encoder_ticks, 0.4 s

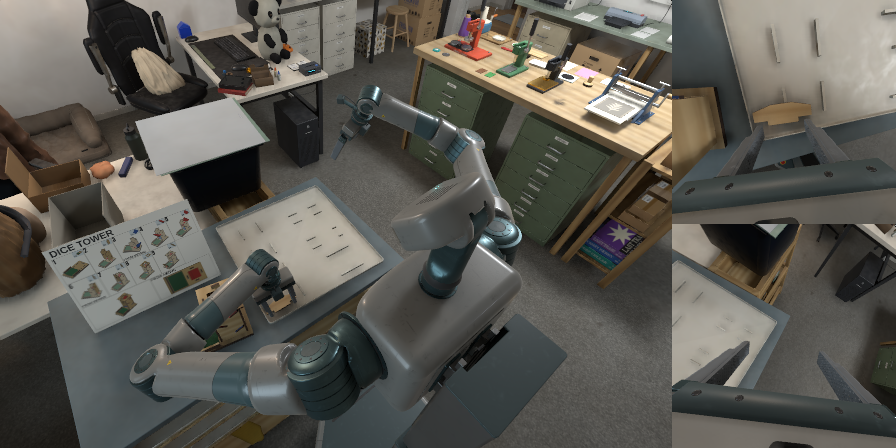R joints 80 48 -63 92 -112 89 19, 753 -354 297, 43 1 -90, 31 -94 14, 126. L joints 53 40 -73 125 -115 92 73, 451 138 42, -1 -12 -99, -10 -99 12, 75. Torso joints 807. Base. Camera -95 356 1087, 52 -42 -75, -61 -79 2
2962,2597,1326,3092,771,3064,2260,126,2654,2506,1222,3472,737,3097,2878,75,807,0,0,2048

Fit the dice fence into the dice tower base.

2962,2597,1326,3092,771,3064,2260,126,2640,2505,1216,3468,713,3084,2879,75,807,0,0,2048
